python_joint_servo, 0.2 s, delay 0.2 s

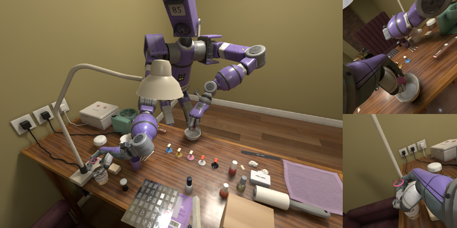R joints 76 21 0 44 -52 -91 156, 563 -588 81, 35 -76 -54, -88 -46 8, 26, tips 18 24 123, 24 62 124, 12 68 123, -11 44 56. L joints 126 20 -121 116 26 -36 78, 441 -98 74, 9 -14 -99, -54 82 -17, 20, tips 15 -29 124, 24 -63 125, 6 -63 124, -10 -43 56. Torso joints 341. Camera 1048 -423 590, -80 27 -53, 33 94 -2
right.servo_j([1.333, 0.365, -0.006, 0.766, -0.911, -1.584, 2.718])
right.gripper.move(0.026)
right.move_thumb(0.018, 0.024, 0.123)
right.move_index(0.024, 0.062, 0.124)
right.move_middle(0.012, 0.068, 0.123)
right.move_ring(-0.011, 0.044, 0.056)
left.servo_j([2.195, 0.357, -2.105, 2.020, 0.457, -0.622, 1.356])
left.gripper.move(0.020)
left.move_thumb(0.015, -0.029, 0.124)
left.move_index(0.024, -0.063, 0.125)
left.move_middle(0.006, -0.063, 0.124)
left.move_ring(-0.010, -0.043, 0.056)
torso.move(0.341)

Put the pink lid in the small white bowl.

right.servo_j([1.265, 0.360, -0.003, 1.043, -0.915, -1.730, 2.563])
right.gripper.move(0.073)
right.move_thumb(0.015, 0.001, 0.124)
right.move_index(0.025, 0.091, 0.125)
right.move_middle(0.008, 0.091, 0.125)
right.move_ring(-0.010, 0.040, 0.065)
left.servo_j([2.119, 0.348, -2.121, 1.972, 0.368, -0.614, 1.378])
left.gripper.move(0.005)
left.move_thumb(0.017, -0.045, 0.119)
left.move_index(0.022, -0.053, 0.123)
left.move_middle(0.006, -0.057, 0.122)
left.move_ring(-0.010, -0.042, 0.057)
torso.move(0.339)
